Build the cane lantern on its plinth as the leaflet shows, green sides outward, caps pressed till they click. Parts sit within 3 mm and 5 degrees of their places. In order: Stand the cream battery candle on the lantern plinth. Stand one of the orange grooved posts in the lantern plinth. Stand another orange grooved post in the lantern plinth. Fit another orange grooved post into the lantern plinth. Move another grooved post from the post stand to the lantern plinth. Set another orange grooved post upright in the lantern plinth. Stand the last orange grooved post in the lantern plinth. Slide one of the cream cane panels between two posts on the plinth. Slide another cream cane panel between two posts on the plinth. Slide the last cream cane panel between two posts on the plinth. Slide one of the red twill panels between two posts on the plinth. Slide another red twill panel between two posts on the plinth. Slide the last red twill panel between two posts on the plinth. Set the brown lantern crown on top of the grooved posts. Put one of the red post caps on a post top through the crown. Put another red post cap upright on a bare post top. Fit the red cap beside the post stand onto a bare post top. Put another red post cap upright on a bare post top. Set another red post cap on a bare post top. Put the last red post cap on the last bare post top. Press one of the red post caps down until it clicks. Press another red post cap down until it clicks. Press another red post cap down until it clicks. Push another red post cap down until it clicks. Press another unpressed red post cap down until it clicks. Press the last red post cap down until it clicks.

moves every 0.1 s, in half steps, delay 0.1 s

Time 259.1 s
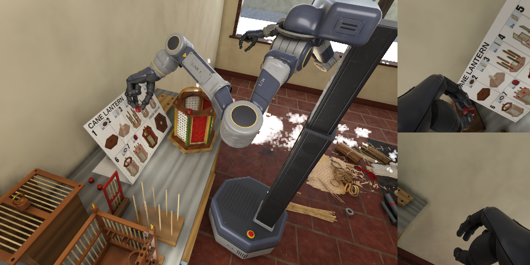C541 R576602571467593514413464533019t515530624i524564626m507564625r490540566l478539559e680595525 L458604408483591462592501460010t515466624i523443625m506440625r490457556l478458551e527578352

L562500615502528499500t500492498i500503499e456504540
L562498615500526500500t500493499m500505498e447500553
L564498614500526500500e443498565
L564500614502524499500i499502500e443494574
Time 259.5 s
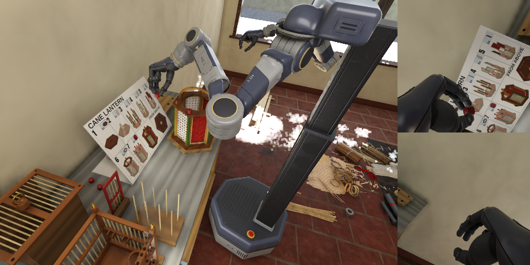C541 R576602571467593514413464533019t515530624i524564626m507564625r490540566l478539559e680595525 L471604434475591467581500441010t515466624i524443625m506440625r490457556l478458551e516578363

L561502613502520499500
L561502613500518500500
L561510613499516498500
L558522610502514499500e467502607
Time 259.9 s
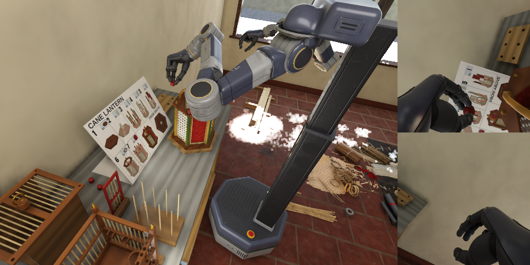C541 R576602571467593514413464533019t515530624i524564626m507564625r490540566l478539559e680595525 L484604460471591471571500429010t515466625i524443625m506440625r490457556l478458551e504578385

L547542584502512499500
L526564541500510500500
L509568511t500491497i500503499m500506498
L501552497503502501500t500490496i499504498m500507497
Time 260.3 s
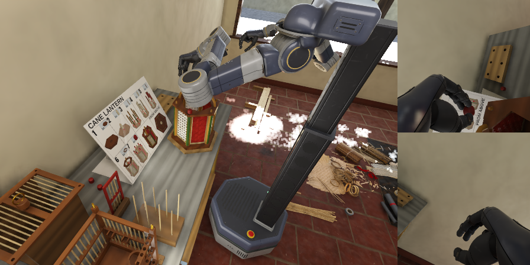C541 R576602571467593513413464533019t515530624i524564626m507564625r490540566l478539559e680595525 L492613475469591473565499424010t515466625i524443625m506440625r490457556l478458551e503581395

L500530496t500491497i499503499m500506497
L500512496t499493498
Li500502500m499505498
hold
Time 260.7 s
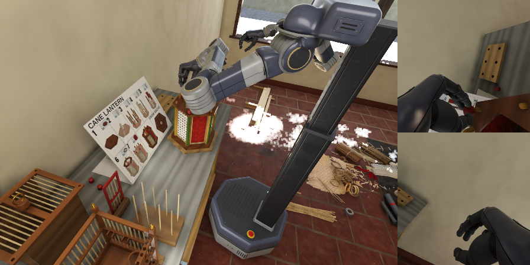C541 R576602571467593514413464533019t515530624i524564626m507564625r490540566l478539559e680595525 L492621475469591474565500424010t515466624i523443625m507440625r490457556l478458551e505585393

Lt500492498
hold
Lt501495499i499504499
L498498496t501496499i499504499m500502500e496490500
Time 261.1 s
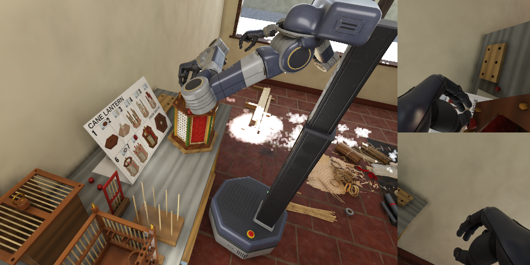C541 R576602571467593513413464533019t515530624i524564626m507564625r490540566l478539559e680595525 L492621475469591474565500424000t515459622i524445625m506444623r490457556l478458551e505585393

L496498495t500501502i500504501m501501502r500502510l501503509e497490497
Lm501501502
Lt500500502m500503501
Lt500499500i500502499m500501500
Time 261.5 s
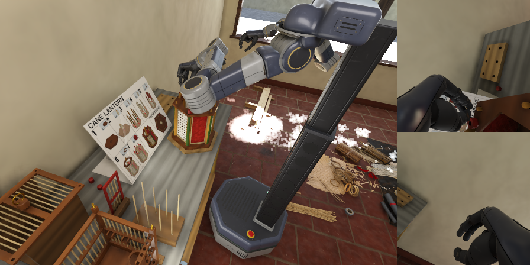C541 R576602571467593513413464533019t515530624i524564626m507564625r490540566l478539559e680594525 L491621475469591474565500424000t515460624i524448626m506445625r490459564l479461558e505584392

Rt500498500i500503500m499498500 Lt501495498i499504498m500503498l500500499
Rt500488502i499515502m499489491 Lt501490497i499505498m500504498r500500497l500500498
Rt500473502i498530502m499482474 Lt501489496i499506498m499505498l501500497
Rt500465499i495534498m500483459 Lr500500497l501499497
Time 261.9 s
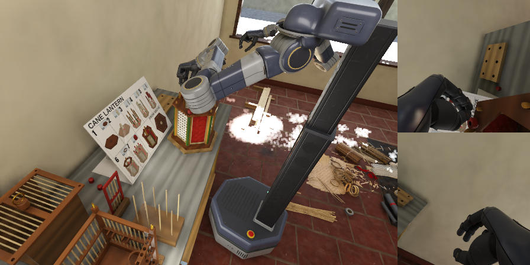C541 R576602571467593513413464533027t515523626i524574628m506556619r490540566l478539559e680595525 L491621475469591474565500424000t515457624i524450625m506448624r490459564l478461558e505584392

Rt500470496i492525495m501492463 Lm500504498r500500497
Rm501499481 Ll501499498
Rm500499494 Lr500500497l500500498
Rm500500496 Ll500500498
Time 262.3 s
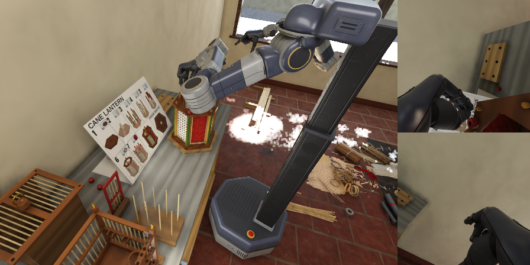C541 R576602571467593513413464533069t515489623i516603625m506543578r490540566l478539559e680594525 L491621475469591474565500424000t515457624i524450625m506449624r490459561l479460555e505584392

Lr500499497l500500498
Lt501497499i499502499m499500500r500499497l500499498
Lt500499499i499501499r500499498
Lr500499500l500499500
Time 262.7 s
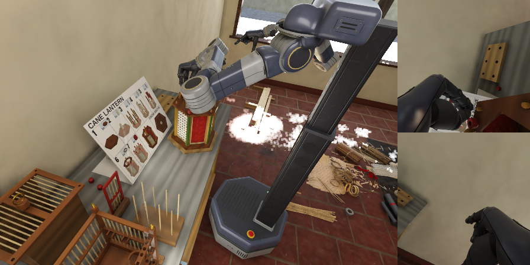C541 R576602571467593513413464533071t515488623i515603624m506543574r490540566l478539559e680594525 L491621475469591474565500424000t515457624i524450625m506449624r490459558l478460552e505584392

Lr500500502l500500502
hold
Lm501501500r500500502
Lt501497500r500500501l501500501
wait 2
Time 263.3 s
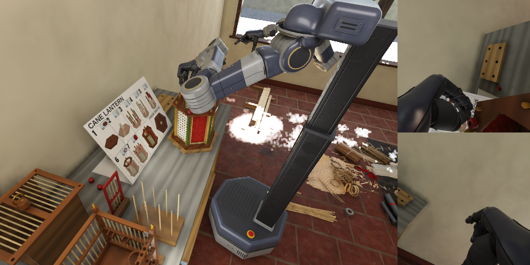C541 R576602571467593513413464533071t515488623i515604624m506543574r490540566l478539559e680594525 L491621475469591474565500424000t515458624i524450625m507449625r490458560l479460554e505584392

R502508495496500500500
R501498497500500500500
hold
hold
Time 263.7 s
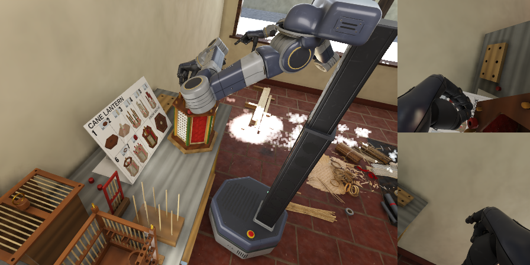C541 R576602571467593513413464533071t515488623i515604624m506543574r490540566l478539559e680595525 L491621475469591474565500424000t515458624i524449625m507448625r490458560l479459555e505584392

hold
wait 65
L504478500
L507456501t500501499i500498500m500497500r500501501l500501501
L507440497t500510501i501491501m500489501r500500502l500500502
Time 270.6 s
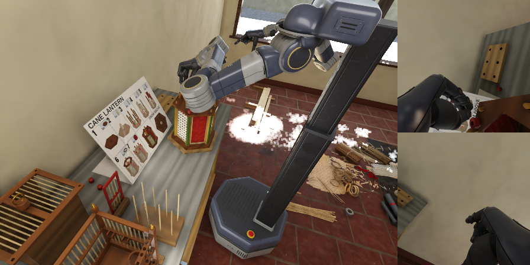C541 R576602571467593513413464533071t515488623i515604624m506543574r490540566l478539559e680594525 L492618475469591474565500424000t515458624i524449625m507448625r490458560l479460555e505584393

L505430487502500499500t500517500i501484500m500487500r500500502l500500502
L496428454508500499500t500516500i500484500m500486500r500500502l500500502e499474457
L487432419516500497500t500509500r500500502l500500502
L481442395524500496500i499496500r500500502
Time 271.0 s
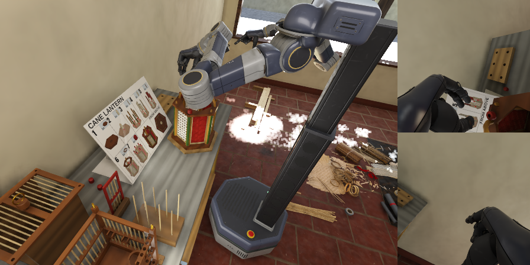C541 R576602571467593513413464533071t515488623i515604624m506543574r490540566l478539559e680594525 L491601467469593480565505424028t515475624i524432625m507432625r490459563l478460557e505578384

L479454383533500495500r500500502l500500501
L480476382537500495500e650594382
L480496387540498496500r500501501l500501501e688640442
L479512389536498498500r500501501e693634499
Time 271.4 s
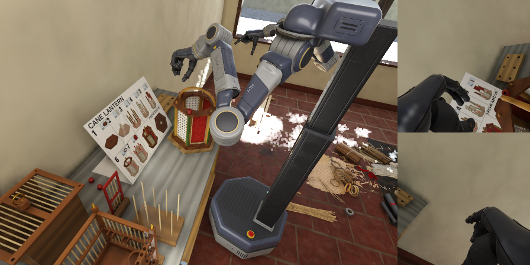C541 R576602570467593513413464533071t515488623i515604624m506543574r490540566l478539559e680594525 L487596445472596502565520426030t515476625i524431625m507431625r490459565l478460558e525589362

L478522392530498498500e665606541
L480524402523498499500l501500501e612576563
L485520417515500500500e562550563
L489514437509500501500e526528546
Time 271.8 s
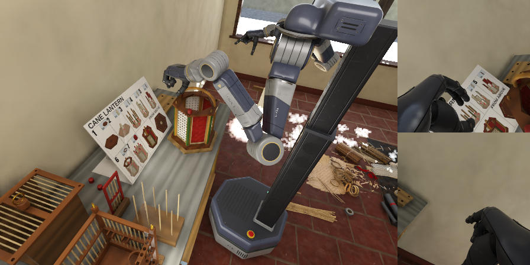C541 R576602571467593513413464533071t515488623i515604624m506543574r490540566l478539559e680594525 L483600422473593524566536434030t515476625i524431625m507431625r490460566l479461560e562616372

L492510456504500498500e507516532
L496506476502500499500e499508518
L501502491e498502505
Le497500499
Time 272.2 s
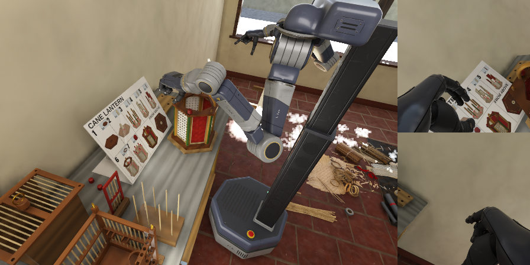C541 R576602571467593513413464533071t515488623i515604624m506543574r490540566l478539559e680595525 L481602416473593526566538435030t515476625i524431625m507431625r490460566l479461560e563619376

hold
hold
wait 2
L503500501
hold
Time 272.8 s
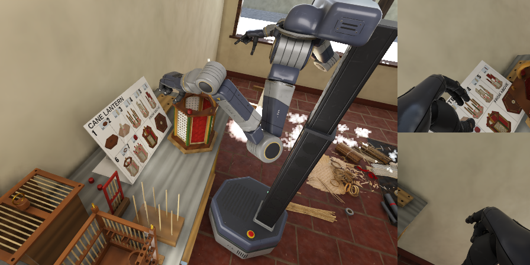C541 R576602571467593513413464533071t515488623i515604624m506543574r490540566l478539559e680594525 L481602417473593526566537435030t515476625i524431625m507431625r490460566l479461560e563619376

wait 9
R502500499
R502502499
R499508498497502503500
R499512498495504504500e487522484
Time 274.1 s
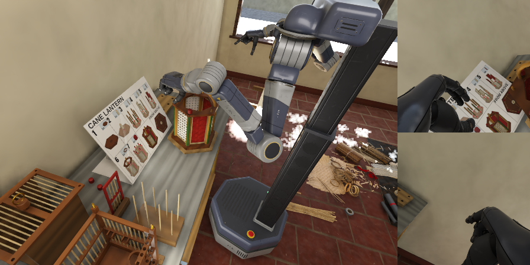C541 R576602571467593513413464533071t515488623i515604624m506543574r490540566l478539559e680595525 L482602417473593526566537435030t515476625i524431625m507431625r490460566l479461560e563619376

R497518499493504505500e481532480
R495524498492504506500e475536478
R490528498490504507500e471540473
R487532495488506507500e464544467
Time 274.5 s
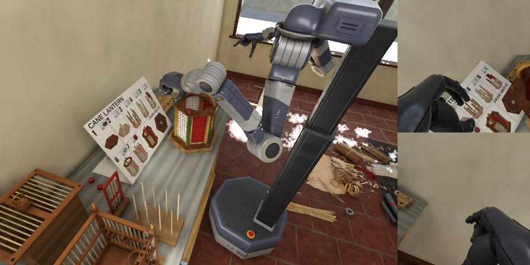C541 R575607570463593509415463538071t515488623i515604624m506543574r490540566l478539559e674603519 L482602417473593526566537435030t515476625i524431625m507431625r490460566l479461560e563619377

R483536492486506508500e458548462
R477540488485506511500e450550458
R469540483483504512500e444550454
R464538481483504512500e435548454
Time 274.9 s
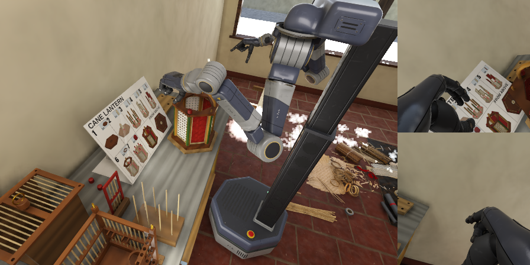C541 R569616568457590500420462546071t515488623i515604624m506543574r490540566l478539559e664614510 L482602417473593526566537435030t515476625i524431625m507431625r490460566l479461560e563619377

R457536475483504512500e430542452
R452532473481502512500e424538450
R445526469482502514500e418532450
R438520468484500513500e414526452
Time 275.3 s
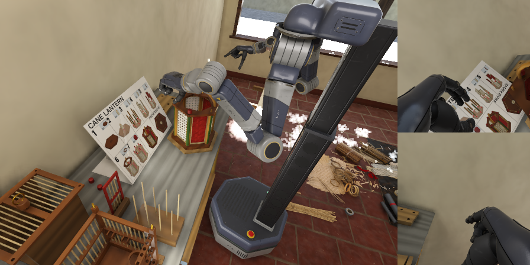C541 R559623563448585489425461553071t515488623i515604624m506543574r490540566l478539559e647623499 L481602417473593526566537435030t515476625i524431625m507431625r490460566l479461560e563619377

R436510466484498513500e413518454
R430502462485498515500e414510456
R419500443478492514500e416504460
R399500395462478512500e420498465
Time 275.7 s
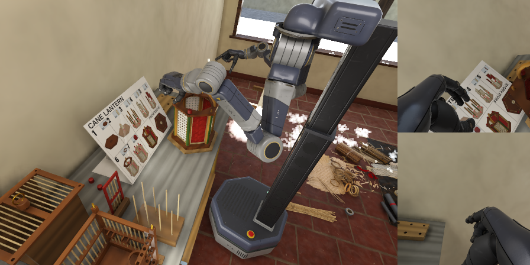C541 R543625554440577478428460557071t515488623i515604624m506543574r490540566l478539559e628625490 L481602417473593526566537435030t515476625i524431625m507431625r490460566l479461560e564619377

R381496333443460509500
R388486298436452503500
R412472298443450498500
R440466317452454494500
